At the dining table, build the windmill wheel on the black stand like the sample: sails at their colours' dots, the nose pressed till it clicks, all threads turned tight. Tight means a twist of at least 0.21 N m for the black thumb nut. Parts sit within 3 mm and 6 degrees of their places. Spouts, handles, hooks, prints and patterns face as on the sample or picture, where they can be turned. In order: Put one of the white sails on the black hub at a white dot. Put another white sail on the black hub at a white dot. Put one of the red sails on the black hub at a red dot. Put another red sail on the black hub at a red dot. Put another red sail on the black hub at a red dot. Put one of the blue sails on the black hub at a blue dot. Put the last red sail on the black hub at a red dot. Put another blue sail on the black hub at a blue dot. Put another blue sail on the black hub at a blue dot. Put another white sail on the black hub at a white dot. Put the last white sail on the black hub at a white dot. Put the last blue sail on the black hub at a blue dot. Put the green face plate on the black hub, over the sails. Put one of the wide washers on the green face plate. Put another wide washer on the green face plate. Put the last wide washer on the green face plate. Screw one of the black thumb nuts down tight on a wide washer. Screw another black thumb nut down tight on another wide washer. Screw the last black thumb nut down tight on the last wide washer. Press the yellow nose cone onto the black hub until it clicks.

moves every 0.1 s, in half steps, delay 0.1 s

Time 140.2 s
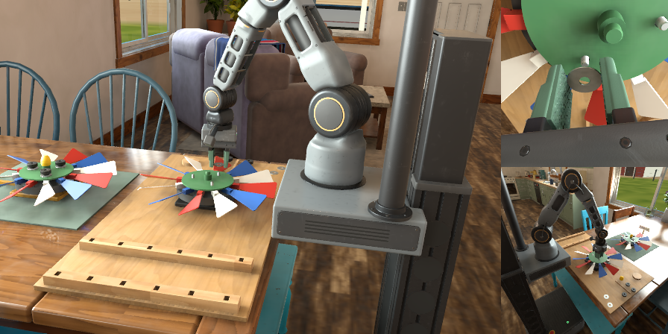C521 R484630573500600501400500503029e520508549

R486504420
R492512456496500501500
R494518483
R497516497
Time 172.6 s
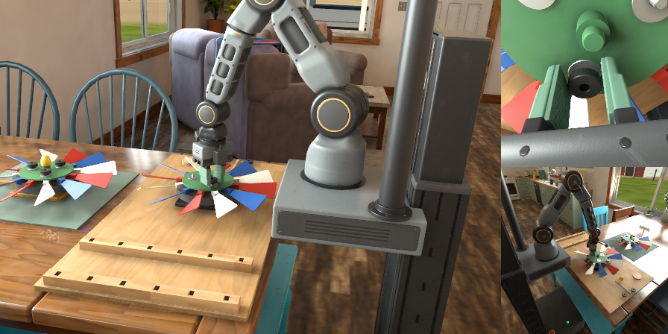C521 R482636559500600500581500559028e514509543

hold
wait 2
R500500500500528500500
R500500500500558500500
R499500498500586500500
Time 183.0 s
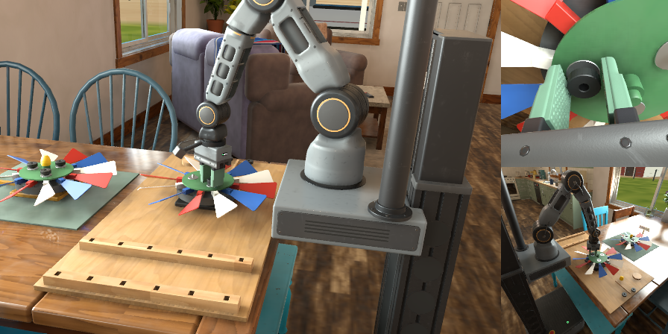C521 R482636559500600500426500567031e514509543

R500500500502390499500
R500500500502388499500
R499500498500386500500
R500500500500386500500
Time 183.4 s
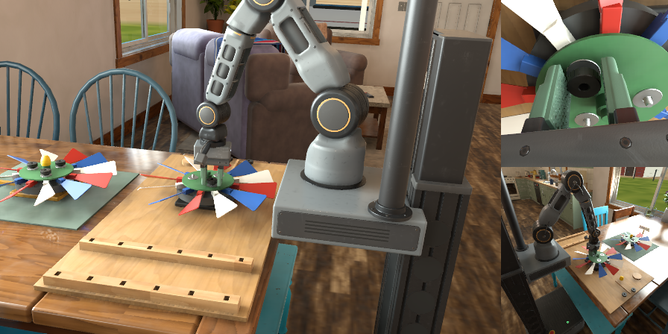C521 R481636559500600500400500494031e514509543

R500500500500386500500
R500500500502386499500
R500500500502386499500
R500500500500386500500
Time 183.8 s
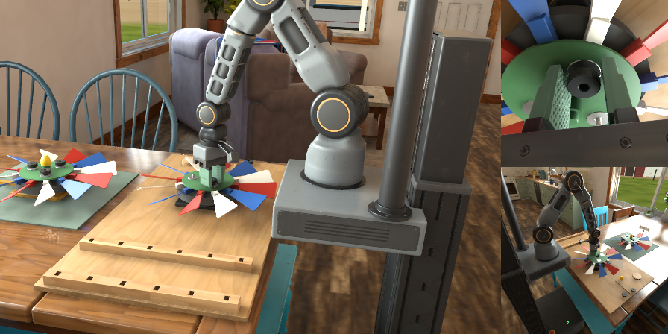C521 R481636558500600500438500421031e514509543

R500500500500386500500
R500500500502384499500
R500500500502386499500
R500500500502386499500
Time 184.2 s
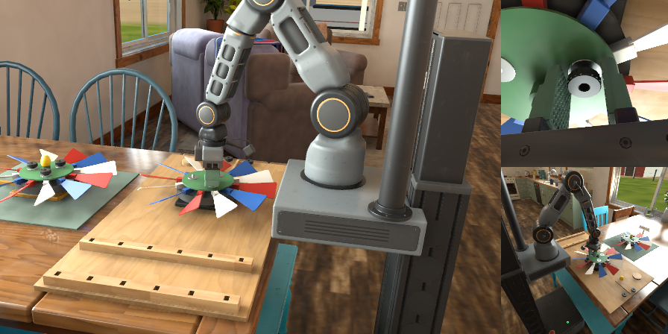C521 R481636558500600500517500402031e514509543

R500500500500386500500
R500500500500386500500
R501500502502386499500
R500500500502384499500
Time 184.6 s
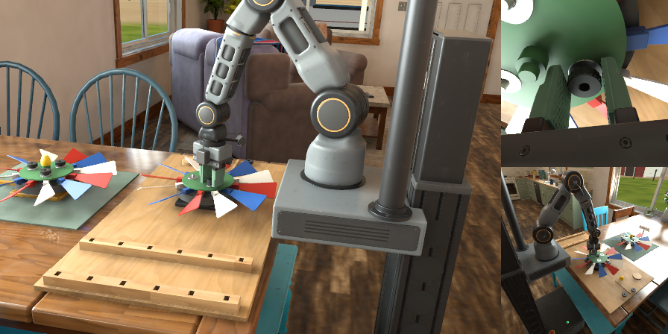C521 R481636558500600499585500447031e514509543

R500500500500386500500
R500500500500390500500
R500500500502404499500
R500500500502426499468
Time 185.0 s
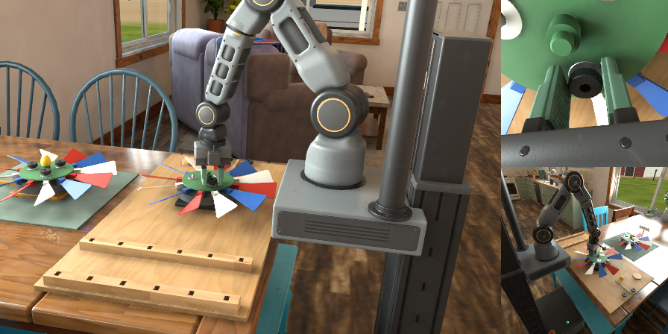C521 R481636559500600500596500527031e514509543

R500498500500458500500
R500498500500486500500
hold
hold
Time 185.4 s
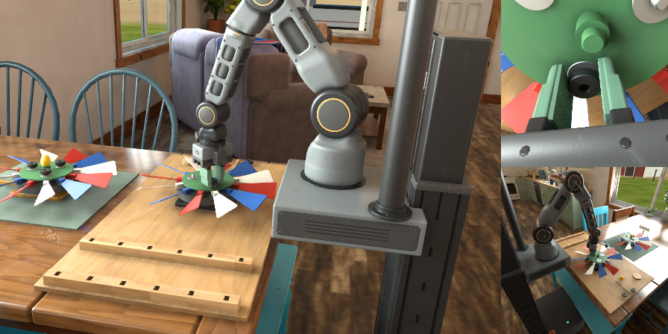C521 R482636559501600500581499559027e514509543

hold
R500500500500528500500
R500500500500558500500
R500500500500586500500
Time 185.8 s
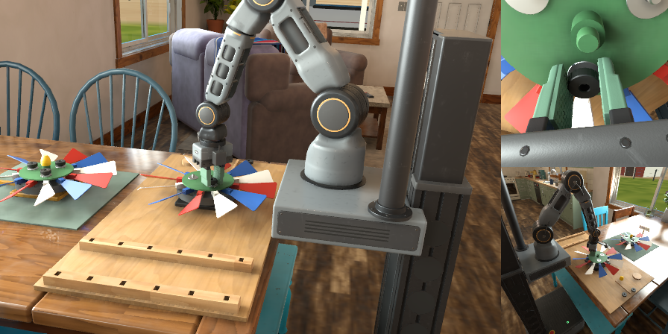C521 R482636559501600500588499547026e514509543

R500500500498604501500
R500500500498612501500
R500500500498612501500
R500500500498614501500
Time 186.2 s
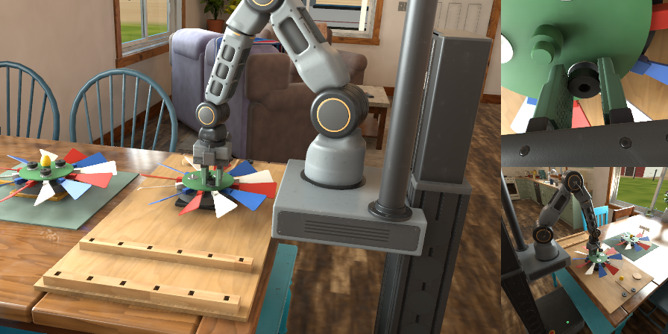C521 R482636559501600500597499475026e514510543

R499500498499614503500
R499500498501614502500
R500500500500614500500
R500500500498612501500
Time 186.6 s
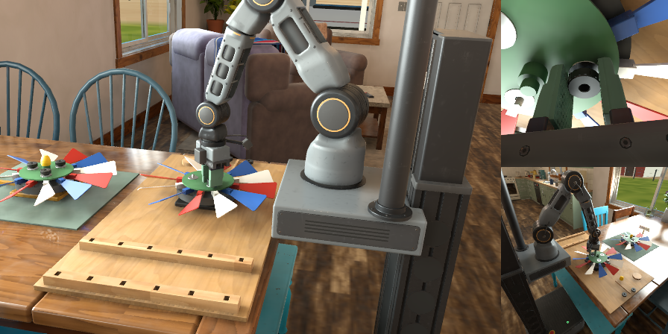C521 R482637559501600500546499411026e514509543

R498500501499612503500
R498500501501612502500
R498500501498614501500
R498500501498614501500
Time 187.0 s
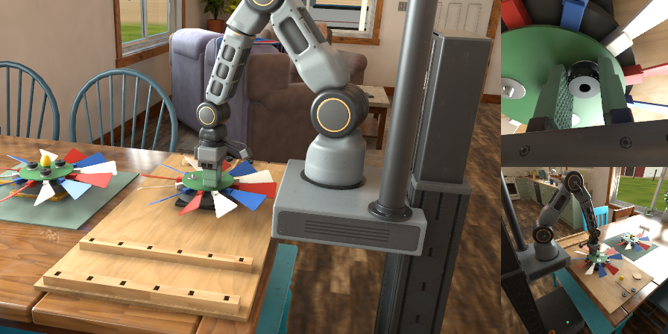C521 R482637559500600500466500406026e514509543

R498500501498614501500
R498500501499614503500
R498500501499614503500
R498500501499614503500
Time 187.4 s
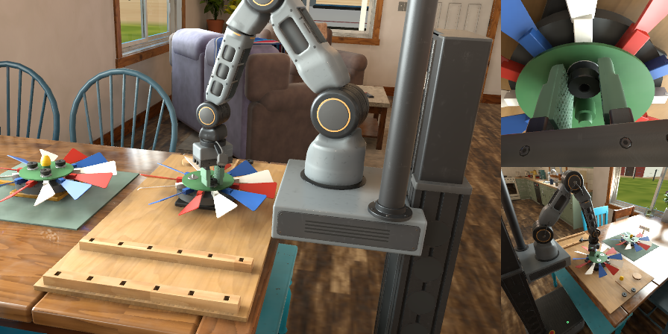C521 R482637558500600500407500463026e514510543

R498500501499612503500
R498500501499614503500
R498500501499614503500
R500500500499612503500
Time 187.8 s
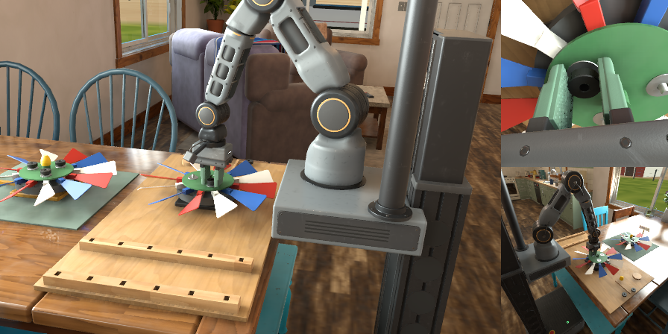C521 R482637558501600500410501544026e513510543

R500500500501612502500
R500500500501612502500
R500500500501610502500
R500500500501596502500
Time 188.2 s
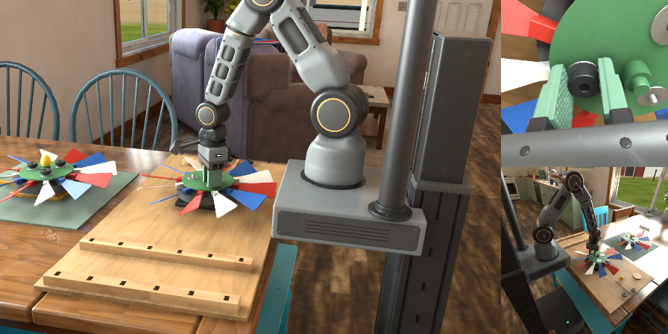C521 R482637559501600500471500596026e513510543

R500500500501572502510
R500500500501542502505
hold
hold
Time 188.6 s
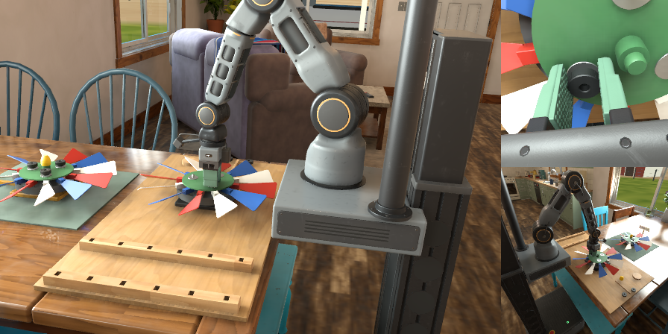C521 R482637559500600500516500599028e513510543

R500500500500496500500
R500500500500472500500
R498500501500444500500
R500500500502416499500
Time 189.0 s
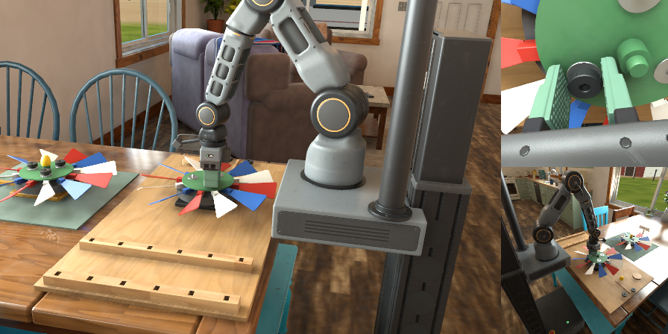C521 R482637558500600500502500600031e513510543

R500500500502398499500
R500500500500388500500
R500498500500388500500
R500500500500386500500
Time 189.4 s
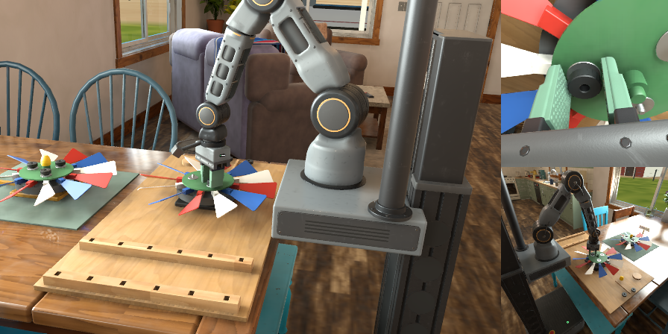C521 R481637559500600500433500574031e514510543

R500500500500388500500
R500500500500388500500
R500500500502386499500
R500500500502388499500
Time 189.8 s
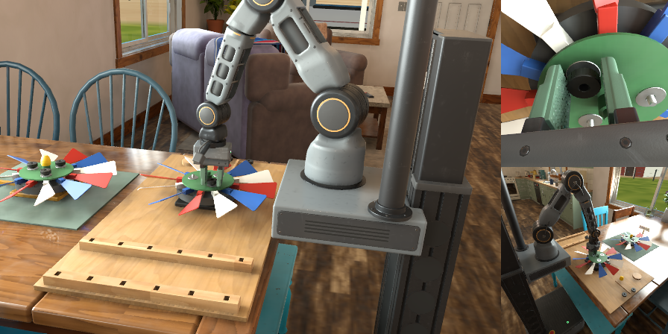C521 R482637558500600500400500501031e514509543

R500500500500386500500
R500500500500386500500
R500500500502388499500
R500500500502386499500
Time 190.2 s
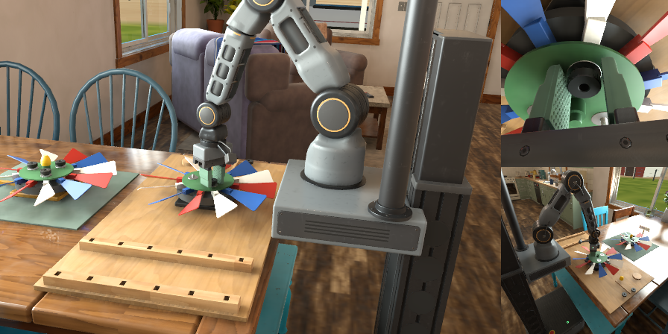C521 R482637558499600500432499427031e514509543

R500500500500386500500
R500500500500386500500
R500500500502386499500
R500500500502388499500
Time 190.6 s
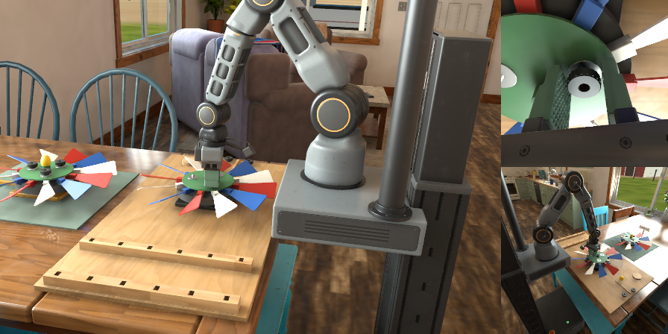C521 R482637558500600499509499400031e514510543

R500500500502388499500
R500500500500388500500
R500500500500386500500
R501500502502386499500
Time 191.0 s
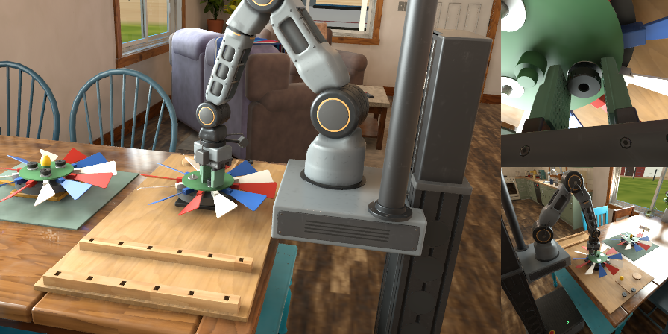C521 R481637558500600499580500439031e514510543

R500500500502386499500
R500498500502388499500
R500498500500392500500
R500500500500406500500
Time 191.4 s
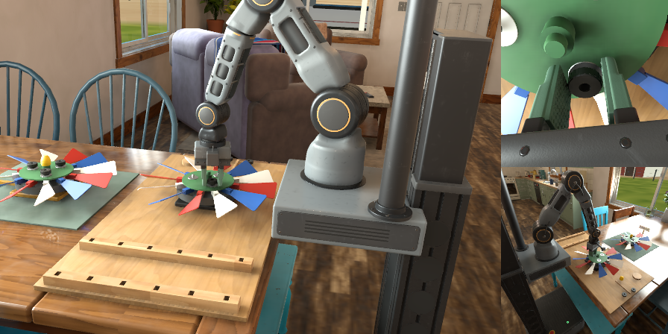C521 R482637559500600500598500518031e514510543

R500500500500428500468
R500500500500458500500
hold
hold
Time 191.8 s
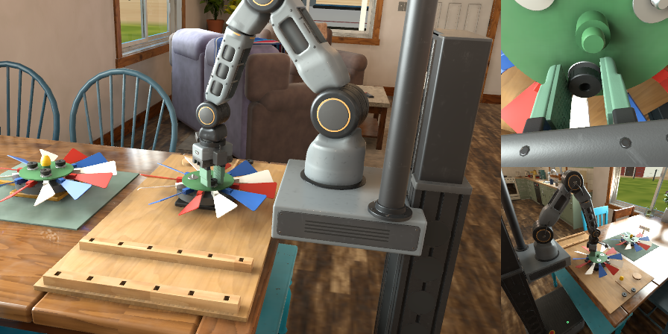C521 R482637558500600500581500559027e514510543

hold
hold
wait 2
R500500500500526500500
R500500500500556500500
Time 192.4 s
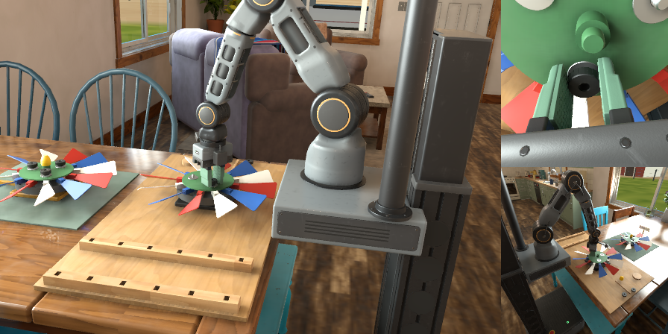C521 R482637558500600500582500557026e514510543

R500500500500584500500
R500500500500600500500
R500500500500608500500
R500500500498608501500
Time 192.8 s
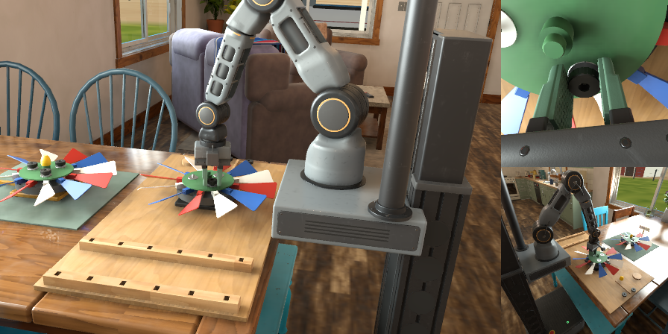C521 R482637558501600500600499497026e514510543

R500500500498608501500
R500500500498610501500
R500500500498610501500
R500500500498608501500
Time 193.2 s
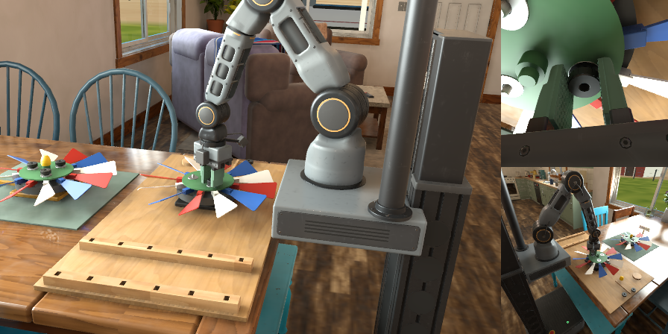C521 R482637558500600500567499426026e514510543

R500500500498610501500
R500500500498610501500
R500500500498610501500
R500500500498610501500
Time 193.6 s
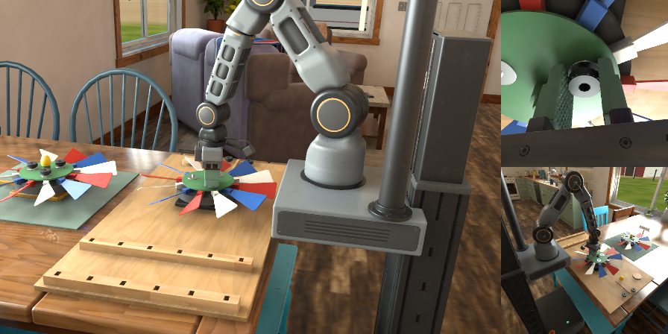C521 R482637559500600500493500400026e514510543

R500500500498608501500
R500500500498608501500
R500500500499610503500
R500500500499608503500
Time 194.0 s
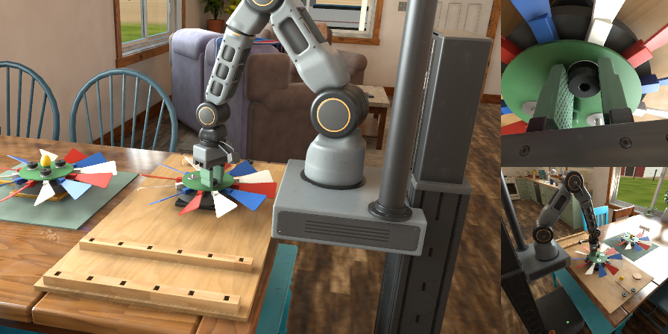C521 R482637559500600500424500435026e514510543

R500500500499592503500
R500500500499576503500
R500500500499562503500
R500500500499554503500
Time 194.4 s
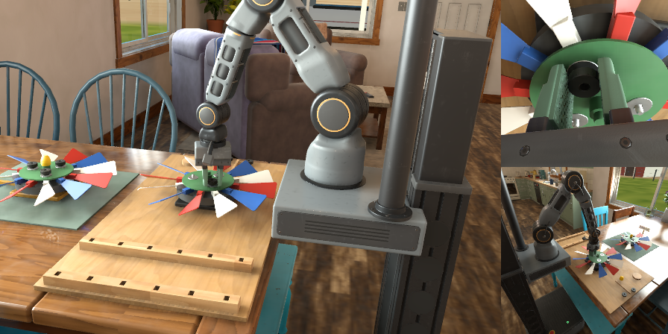C521 R482637559500600501400500492026e514510543

R500500500498550501500
R500500500498548501500
R500500500500536500500
R500500500500522500500
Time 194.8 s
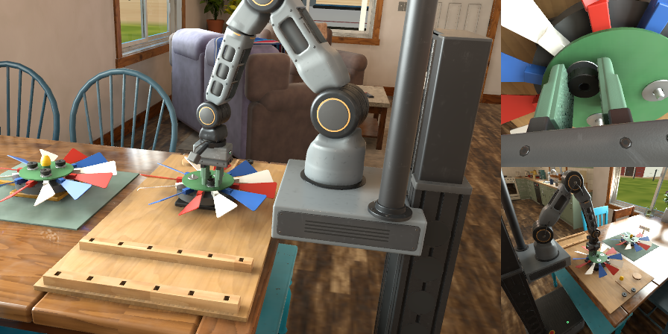C521 R482637559500600500404500528025e514510543

R500500500500518500500
R500500500500518500500
R500500500500518500500
R500500500500518500500
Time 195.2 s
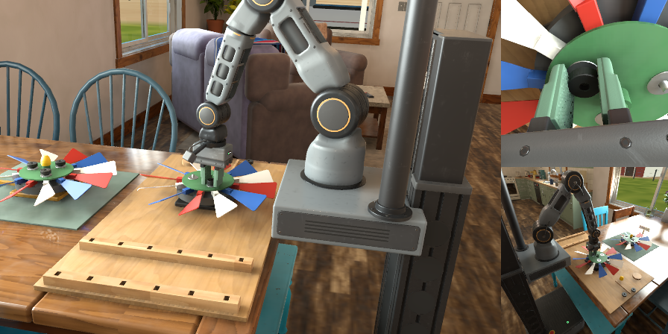C521 R482637559500600500408500539025e514510543

R500500500500518500500
R500500500500518500500
R500500500500520500500
R500500500501520502500
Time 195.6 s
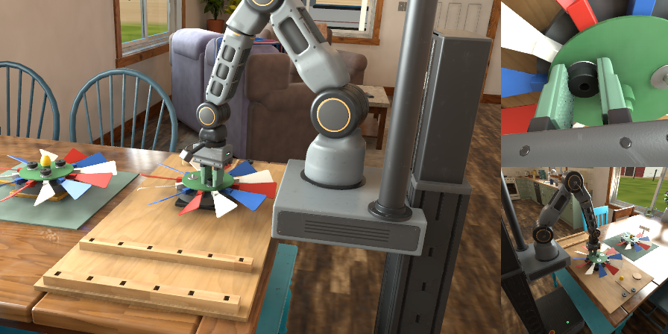C521 R482637559500600500413500549025e514510543

R500500500501518502500
R500500500500518500500
R500500500500518500500
R500500500500520500500
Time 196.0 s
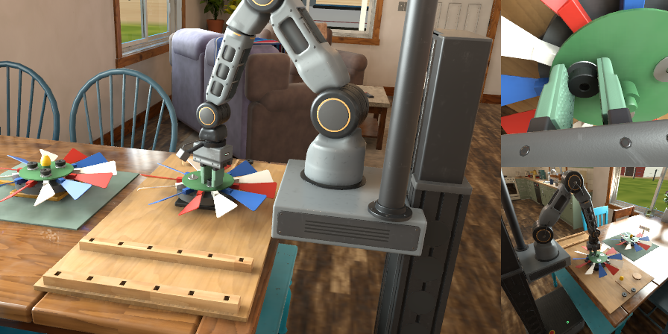C521 R482637559500600500420500559025e514510543

R500500500500520500500
R500500500500518500500
R500500500500518500500
R500500500500520500500
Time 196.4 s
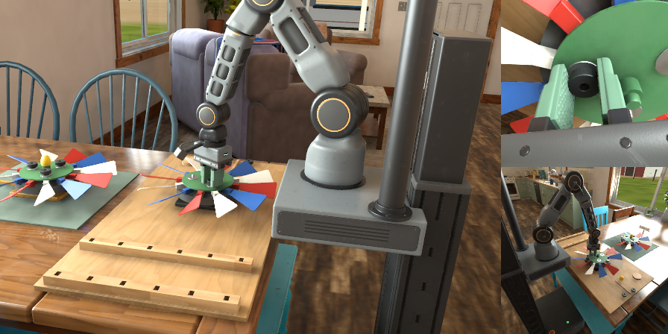C521 R482637559500600500427500568025e514510543

R500500500500520500500
R500500500501518502500
R500500500501520502500
R500500500500520500500
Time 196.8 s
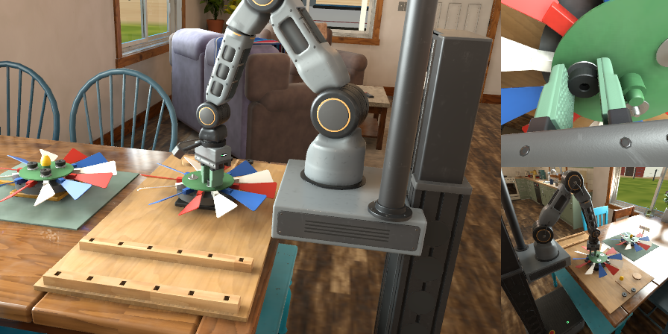C521 R482637559500600501437500578025e514510543

R500500500500520500500
R500500500500520500500
R500500500500520500500
R500500500500520500500
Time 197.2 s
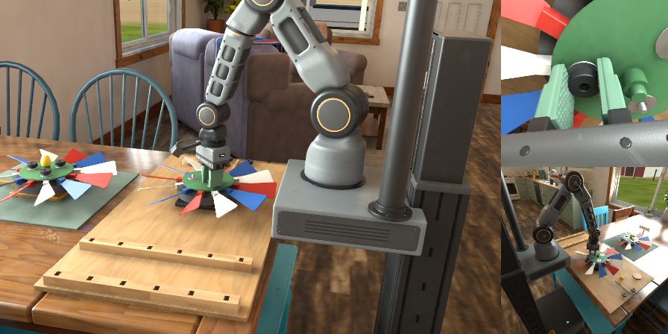C521 R482637559500600501445500584025e513510543

R500500500500496500500
hold
hold
hold
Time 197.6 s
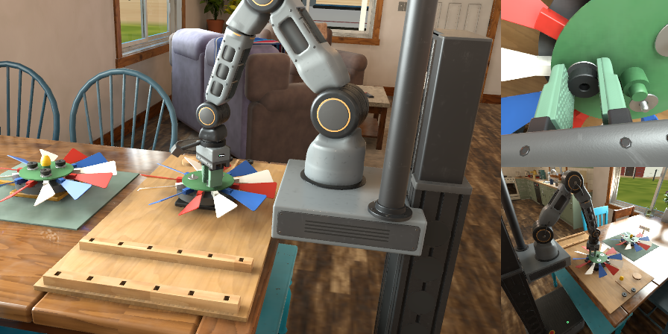C521 R482637559500600500447500585025e513510543

hold
R500500500500496500510
R500500500500496500507
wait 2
R500496500
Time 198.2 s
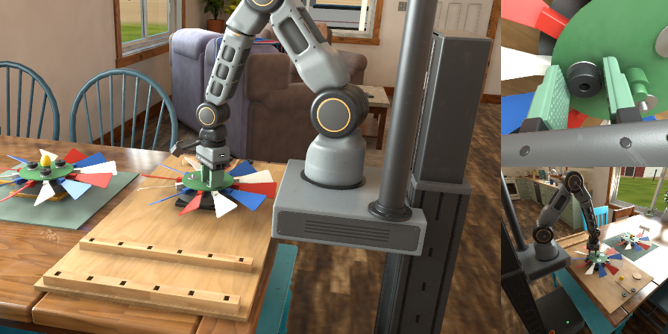C521 R482637559500600500445500584035e513510543

R500482500
R501468502500500500508
R503462508500496500500
R508466523500484500500
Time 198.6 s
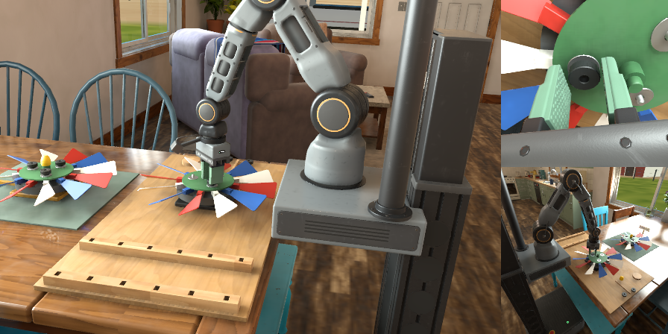C521 R482633559500600501445500583032e516507542

R517480558500462500500
R527494592500440500500
R534500613502426499500
R537500623502418499500
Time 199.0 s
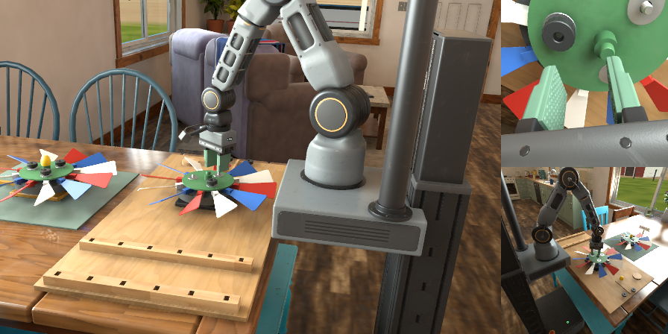C521 R485629570500600500425500566040e521506546

R538500626501416497500
R539502628501416497500
R539502628502416499500
R538500626502416499500
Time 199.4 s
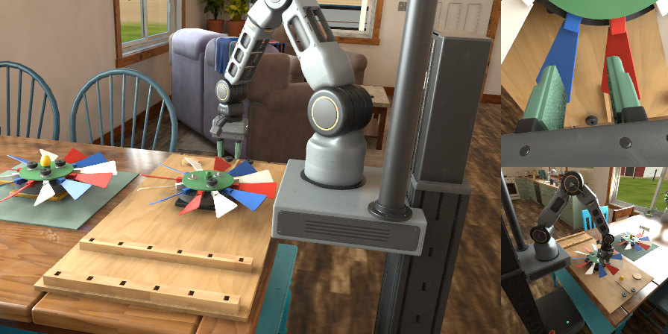C521 R493629596500600500401500511040e525510559

R539500628502414499500
R538508625501416497500
R538528625501416497500
R536552619502420499500
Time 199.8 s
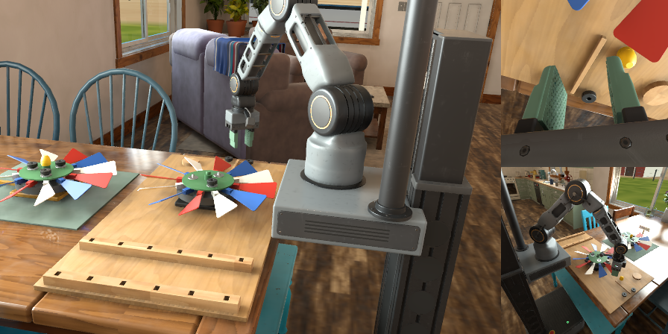C521 R501629623500600500412499452040e529517572

R529578598502436499500
R519586570502454499500
R510566535502476499500
R504538511502492499500
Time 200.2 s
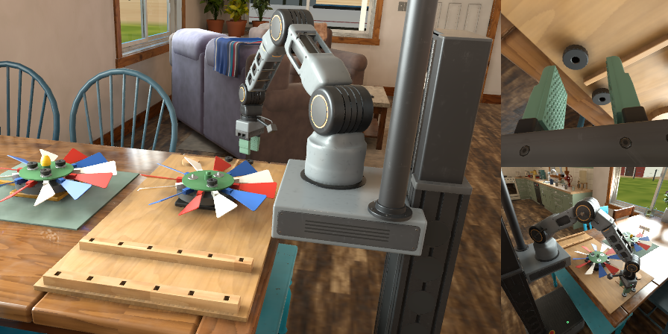C521 R507643643500600499444499417040e530535587

hold
hold
hold
R498510501500500500495
